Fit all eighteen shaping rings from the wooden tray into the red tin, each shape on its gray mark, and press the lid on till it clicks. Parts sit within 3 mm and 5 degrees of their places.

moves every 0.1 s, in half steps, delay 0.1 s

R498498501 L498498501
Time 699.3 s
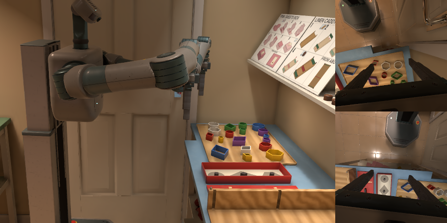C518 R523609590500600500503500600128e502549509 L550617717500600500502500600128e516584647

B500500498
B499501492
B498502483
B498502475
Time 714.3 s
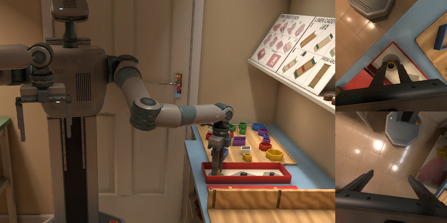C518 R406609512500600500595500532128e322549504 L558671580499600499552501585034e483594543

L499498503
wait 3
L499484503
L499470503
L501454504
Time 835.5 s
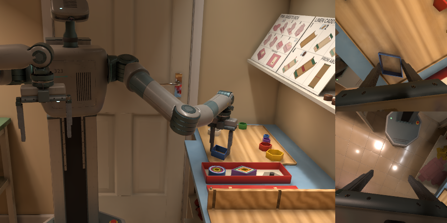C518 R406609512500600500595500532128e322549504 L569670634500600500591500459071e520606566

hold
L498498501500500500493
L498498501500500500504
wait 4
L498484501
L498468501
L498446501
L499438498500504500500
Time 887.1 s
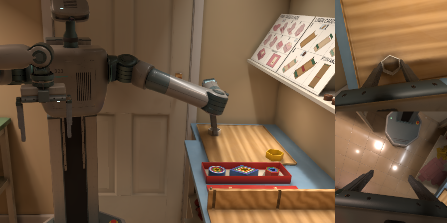C518 R406609512500600500595500532128e322549504 L572670703518598500501500400062e555603619

hold
L498498501
L498490501
L498478501
L497458499
L499440498
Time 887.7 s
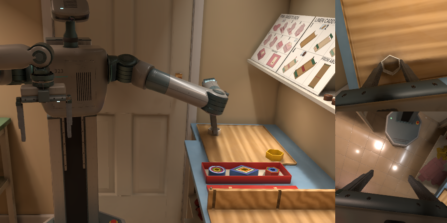C518 R406609512500600500595500532128e321549504 L572669703517598500501500400062e555603619

L506442481e498490480
L518458452e487498456
L530480418e475504424
L539492394500498500500e464506403
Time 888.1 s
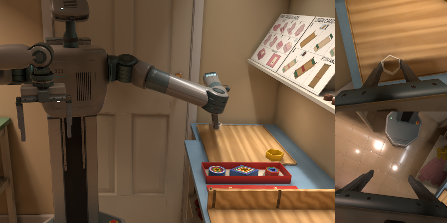C518 R406609513500600500595500532128e321549504 L573660700517598500501500400062e555601616

L546496377
L548498372
L550498370
L549498368497498499500
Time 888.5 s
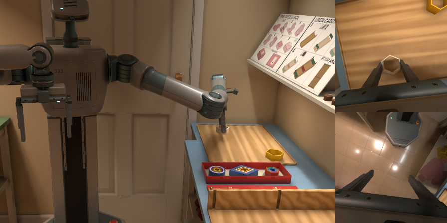C518 R406609512500600500595500532128e322549504 L581660681517599501502501400062e548601599

L549498368
L549498368499498498500
L550496370
L549496368499498498500
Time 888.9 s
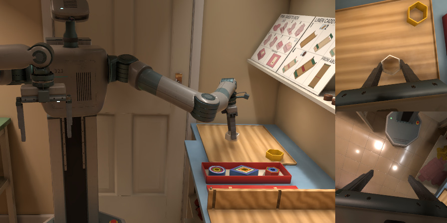C518 R406609512500600500595500532128e322549504 L590660659517599501503500400062e540599584

L547496369
L547498369500498500500
L550498370500498500500
L549498368
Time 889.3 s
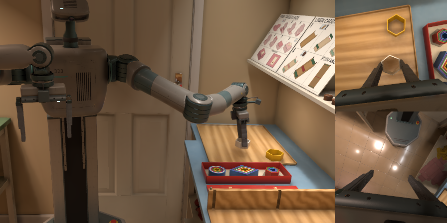C518 R406609512500600500595500532128e322549504 L598660636517599501504501400062e531596572

L549498368499498498500
L549496368
L547498369499498498500
L548498370
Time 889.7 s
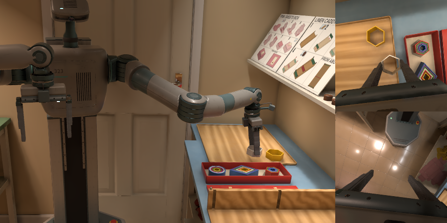C518 R406609512500600500595500532128e322549504 L607660614517599502505501400062e525594566

L545500376497498499500
L543502387
L532502412
L521500443
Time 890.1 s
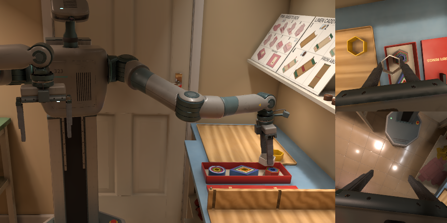C518 R406609512500600500595500532128e322549504 L616660592517599502506501400062e524592564

L511498471
hold
hold
hold
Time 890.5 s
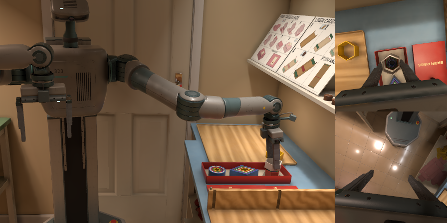C518 R406609512500600500595500532128e322549504 L619661585517599502506500400062e524591565

L496496501
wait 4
L497502499
L497508499
L497516499
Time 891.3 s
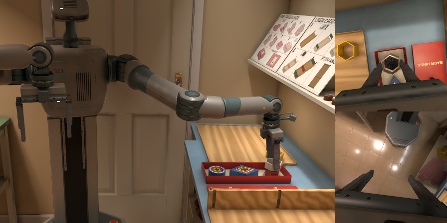C518 R406609512500600500595500532128e322549504 L619661584517599501506500400062e524591565

L498524501
L498532501
L498538501
L498534501
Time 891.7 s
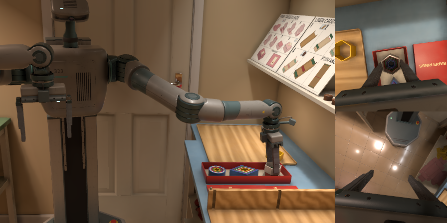C518 R406609512500600500595500532128e322549504 L619666584517599501506500400062e524594565

L498526501
hold
L496504501
hold
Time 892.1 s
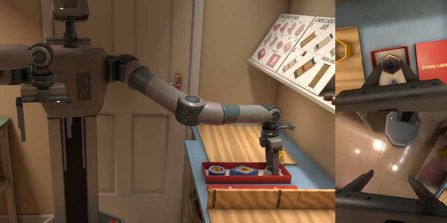C518 R406609512500600500595500532128e322549504 L619670584517598501506500400062e524597566

hold
L496500501500500500510
L496500501502500499507
hold
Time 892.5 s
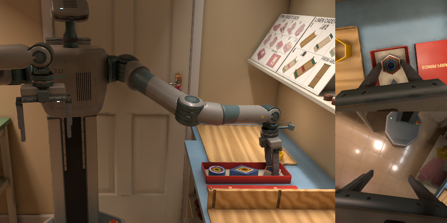C518 R406609512500600500595500532128e322549504 L619671584518598501507500400072e524597566

hold
L499494503500500500500
L499496503
hold
hold
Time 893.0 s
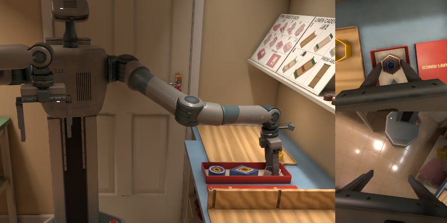C518 R406609512500600500595500532128e322549504 L619671584518598502506501400069e524597566

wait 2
L498484501
L498470501e502494499
L499454503
L498446507
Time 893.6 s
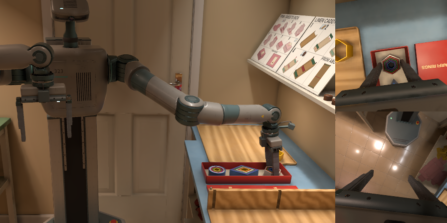C518 R406609512500600500595500532128e322548504 L619669584518598502507500400069e524596566

L507454527499502498500
L515472552501506496500
L528488584499510492500
L536494604498512488500
